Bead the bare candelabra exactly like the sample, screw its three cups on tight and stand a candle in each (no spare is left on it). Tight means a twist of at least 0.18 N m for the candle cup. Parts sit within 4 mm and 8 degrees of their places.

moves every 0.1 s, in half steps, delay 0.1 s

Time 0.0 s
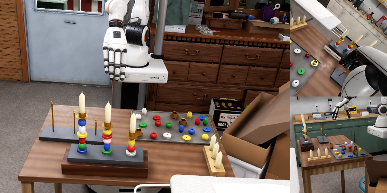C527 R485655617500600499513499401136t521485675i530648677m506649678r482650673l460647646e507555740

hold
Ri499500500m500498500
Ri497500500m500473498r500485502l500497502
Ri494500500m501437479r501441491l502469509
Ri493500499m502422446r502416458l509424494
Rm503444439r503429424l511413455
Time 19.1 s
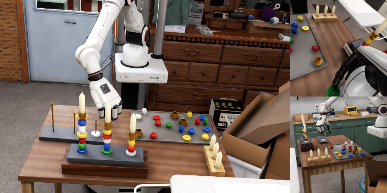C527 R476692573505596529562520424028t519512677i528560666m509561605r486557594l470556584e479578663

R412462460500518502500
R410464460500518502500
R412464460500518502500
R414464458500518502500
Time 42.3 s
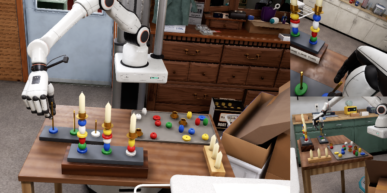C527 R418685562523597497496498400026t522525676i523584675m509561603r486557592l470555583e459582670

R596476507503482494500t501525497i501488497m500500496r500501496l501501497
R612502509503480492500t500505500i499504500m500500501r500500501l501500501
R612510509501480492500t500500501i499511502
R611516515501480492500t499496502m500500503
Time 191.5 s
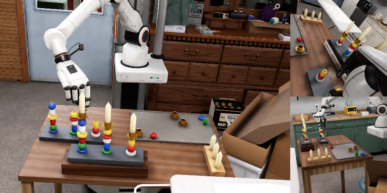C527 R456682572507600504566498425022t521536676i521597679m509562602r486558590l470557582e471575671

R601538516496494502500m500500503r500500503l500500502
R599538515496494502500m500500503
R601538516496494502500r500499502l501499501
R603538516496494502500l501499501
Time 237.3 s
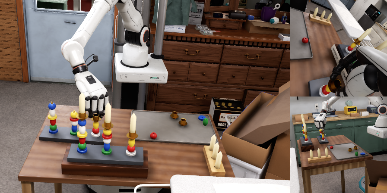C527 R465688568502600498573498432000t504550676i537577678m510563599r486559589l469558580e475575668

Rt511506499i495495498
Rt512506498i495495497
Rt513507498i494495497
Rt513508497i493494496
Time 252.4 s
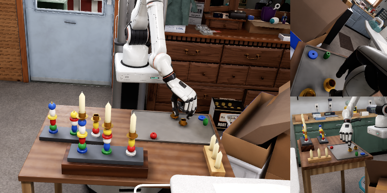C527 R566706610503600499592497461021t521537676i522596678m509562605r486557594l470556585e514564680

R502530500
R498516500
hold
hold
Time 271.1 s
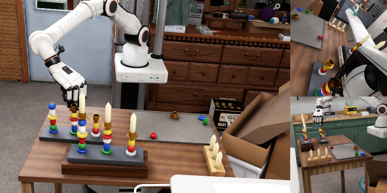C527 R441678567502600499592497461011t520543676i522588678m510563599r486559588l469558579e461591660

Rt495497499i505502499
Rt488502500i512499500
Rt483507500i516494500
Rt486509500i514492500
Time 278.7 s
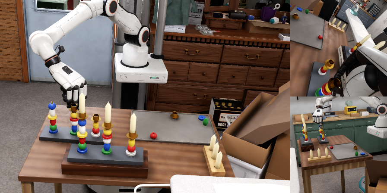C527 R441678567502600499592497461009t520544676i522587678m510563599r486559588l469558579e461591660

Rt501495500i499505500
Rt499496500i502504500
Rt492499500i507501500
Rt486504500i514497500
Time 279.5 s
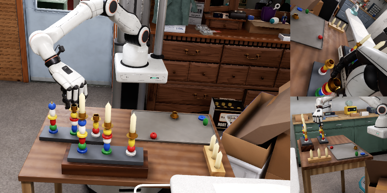C527 R441678568502600499592497461001t502550676i540581678m510563599r486559588l469558579e461591660

Rt509511499i494489497
Rt510506500i496493499
R502500502i496494498
Rt511505499i495494497
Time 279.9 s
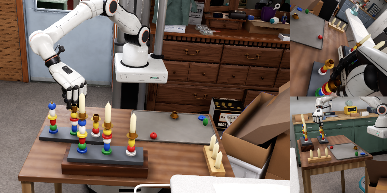C527 R441678567502600499592497461000t505552676i537579678m510563599r486559588l469558579e461591660

Rt511505498i493494497
Rt513506498i493494497
Rt513507497i492493496
Rt513509497i493492496
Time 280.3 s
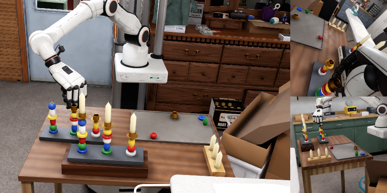C527 R441678567502600499592497461006t512546676i530584678m510563599r486559588l469558579e461591660

Rt512510497i494491497
Rt511511497
Rt505499500i498501500
Rt503496500i500504500
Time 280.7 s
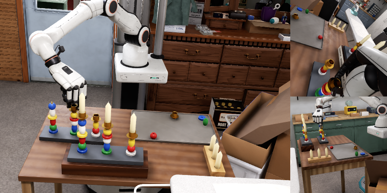C527 R441678567502600499592497461009t519544676i522587678m510563599r486559588l469558579e461591660

Rt501496499
Rt495498500i505502500
Rt488502500i511498500
Rt483506500i515494500
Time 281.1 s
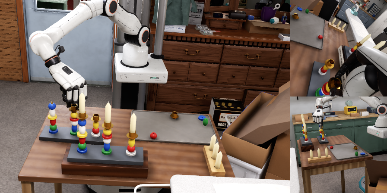C527 R441679568502600499592497461015t518540676i525590678m510563599r486559588l469558579e461591660

Rt485509500i513492500
Rt493509500i506492499
Rt503510499i499490498
Rt509511499i494489497
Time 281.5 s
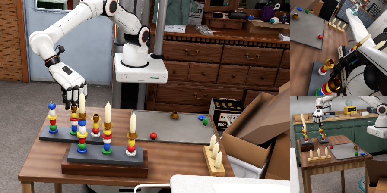C527 R441679567502600499592497461001t502550676i540581678m510563599r486559588l469558579e461591660

Rt511507499
hold
Rt510505499i495494497
Rt510506499i494494497
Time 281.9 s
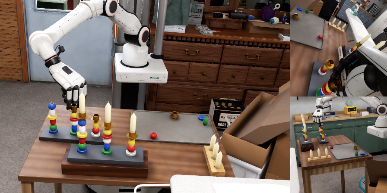C527 R441679567502600499592497461000t506551676i537580678m510563599r486559588l469558579e461591660

Rt512506498i493494497
Rt513507498i493493497
Rt513508497i493492497
Rt513509497i494491497
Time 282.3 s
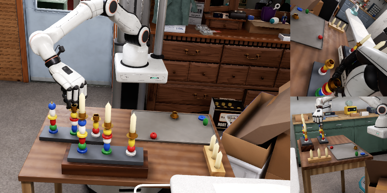C527 R441679567502600499592497461006t512546676i529585678m510563599r486559588l469558579e461591660

Rt512511497i496490497
Rt505500499i496501499
Rt503498499i498503499
Rt501496499i499504499
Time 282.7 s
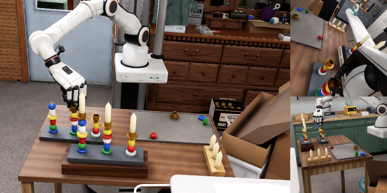C527 R441679567502600499592497461011t521543676i522588678m510563599r486559588l469558579e461591660

Rt498497500i503503500
Rt490499500i509500500
Rt485504500i515496500
Rt483509500i515492500
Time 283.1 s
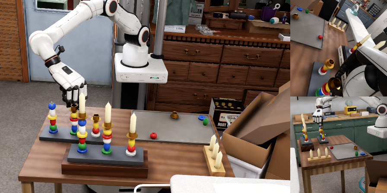C527 R441679568502600499592497461015t515541676i528590678m510563599r486559588l469558579e461591660

Rt490509500i509492500
Rt499510500i501491499
Rt507511499i495489497
Rt509511499i494489497
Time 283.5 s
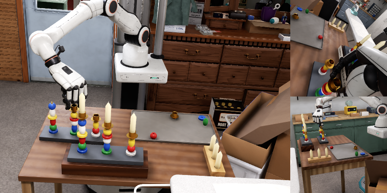C527 R441679567502600499592497461000t503551676i539580678m510563599r486559588l469558579e461591660

Rt510506499i496493498
Ri496494498
Rt511505499i495494497
Rt512506498i494494497
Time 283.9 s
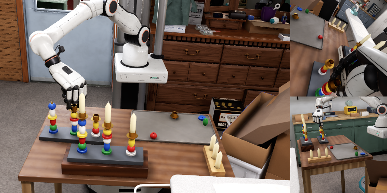C527 R441679567502600499592497461000t506551676i536580678m510563599r486559588l469558579e461591660

Rt513506498i493494497
Rt513507498i492493497
Rt513509497i493492496
Rt512510497i494491497
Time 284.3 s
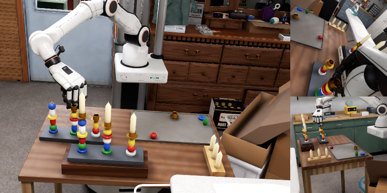C527 R441679567502600499592497461008t515545676i526586678m510563599r486559588l469558579e461591660

hold
Rt504498500i498502500
Rt502496500i500504500
Rt500495499
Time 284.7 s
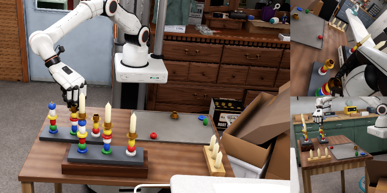C527 R441679567502600499592497461012t521543676i522589678m510563599r486559588l469558579e461591660

Rt494498500i506502500
Rt486502500i512498500
Rt483508500i516493500
Rt487510499i512491499
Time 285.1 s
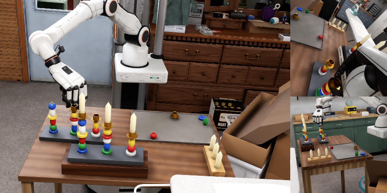C527 R441679568502600499592497461013t511541676i532589678m510563599r486559588l469558579e461591660

Rt496510500i505491499
Rt504510499i497490498
Rt509511499i494489497
Rt510507500i495493498
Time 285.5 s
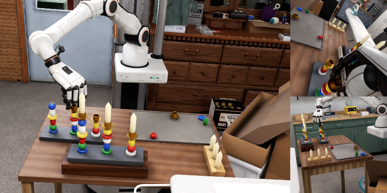C527 R441679567502600499592497461000t504552676i538579677m510563599r486559588l469558579e461591660

Rt510505500i496494498
Rt510505499i495494498
Rt511506498i494494497
Rt512506498i493494497
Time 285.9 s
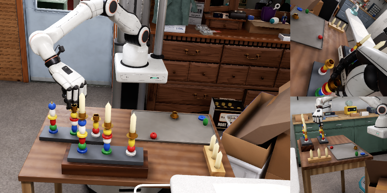C527 R441679567502600499592497461001t507550676i535581678m510563599r486559588l469558579e461591660

Rt513507497i493493496
Rt513508497i493492497
Rt512510497i494491497
Rt511511497i496490497
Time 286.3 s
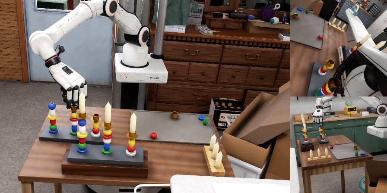C527 R441679567502600499592497461008t515545676i527586678m510563599r486559588l469558579e461591660

Rt505500500i497501500
Rt503497499i499503499
Rt501496499i500505499
Rt496497499i503503499
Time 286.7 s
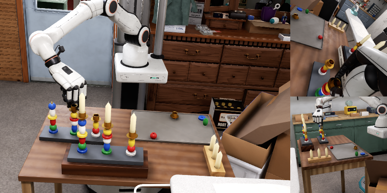C527 R441679567502600499592497461012t521543676i523589678m510563599r486559588l469558579e461591660

Rt489500500i510500500
Rt484505500i515494500
Rt484509500i514491500
Rt492509500i508491500
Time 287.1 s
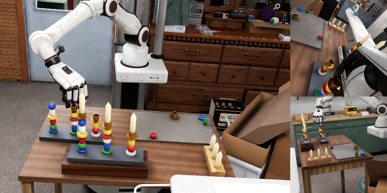C527 R441679567502600499592497461008t505545676i538586678m510563599r486559588l469558579e461591660

Rt501510500i500491499
Rt508511499i495489497
Rt509511499i494489497
Rt509506500i495493498
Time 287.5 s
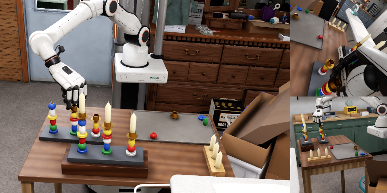C527 R441679567502600499592497461000t505552676i538579677m510563599r486559588l469558579e461591660

Rt510505499i495494498
Rt511505499i494495497
Rt512506498i493494497
Rt513507498i493494497
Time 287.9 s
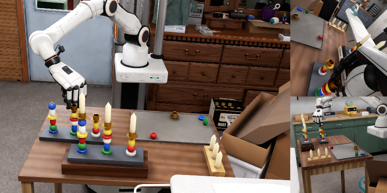C527 R441679567502600499592497461003t509548676i533582678m510563599r486559588l469558579e461591660

Rt513508497i493493497
Rt513509497i494492497
Rt511510497i495490497
Rt509511497
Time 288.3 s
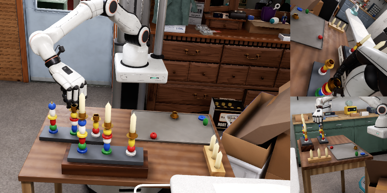C527 R441679567502600499592497461009t517545676i525586678m510563599r486559588l469558579e461591660

Rt503498499i498502499
Rt501495499i499505499
Rt499496499i502504499
Rt492499500i507501500
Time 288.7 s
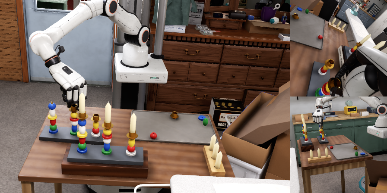C527 R441679567502600499592497461014t521541676i522590678m510563599r486559588l469558579e461591660

Rt486504500i514497500
Rt483508500i516492500
Rt488509500i511491500
Rt497509500i502491499
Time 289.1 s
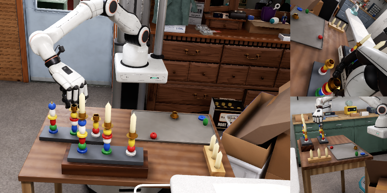C527 R441679568502600499592497461008t505545676i539586678m510563599r486559588l469558579e461591660

Rt506511499i496490498
Rt509511499i493489497
Rt510506500i495493498
hold
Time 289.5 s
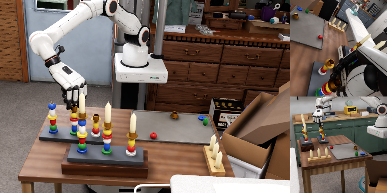C527 R441679568502600499592497461000t505552676i537579678m510563599r486559588l469558579e461591660

Rt511505499i496494497
Rt511506498i494494497
Rt513506498i493494497
Rt513507498i492493497
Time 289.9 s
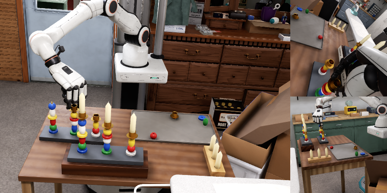C527 R441679567502600499592497461003t509548676i533582678m510563599r486559588l469558579e461591660

Rt513508497i493492497
Rt512510497i494491497
hold
Rt504499500i497501500
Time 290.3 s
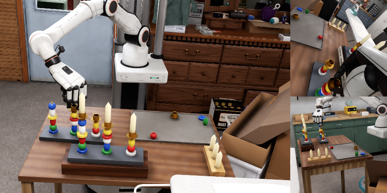C527 R441679567502600499592497461009t518544676i524586678m510563599r486559588l469558579e461591660

Rt502496499i499504499
Rt501496499i500504499
Rt495498500i505503500
Rt488502500i512499500
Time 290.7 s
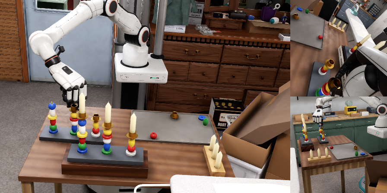C527 R441679568502600499592497461014t521541676i522590678m510563599r486559588l469558579e461591660

R502498502t484507500i516494500
Rt486509500i514491500
Rt494509500i506491500
Rt502510499i498490498
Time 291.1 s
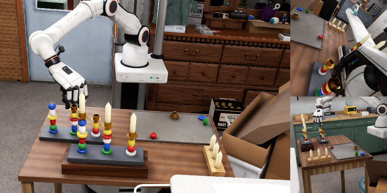C527 R441679568502600499592497461005t503547676i540584678m510563599r486559588l469558579e461591660

Rt508511499i493489497
Rt510507500
Ri496493498
Rt510506499i495494498
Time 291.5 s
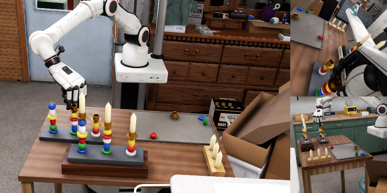C527 R441679568502600499592497461000t505551676i537579678m510563599r486559588l469558579e461591660

Rt511506498
Rt512506498i493494497
Rt513507497i493493496
Rt513508497i493493496
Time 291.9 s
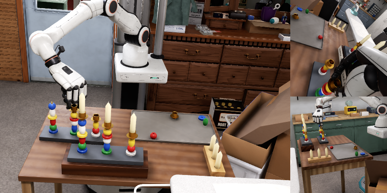C527 R441679567502600499592497461005t511547676i531584678m510563599r486559588l469558579e461591660

Rt513510497i494491497
Ri495490497
Rt505500500i496501500
Rt502497499i498503499
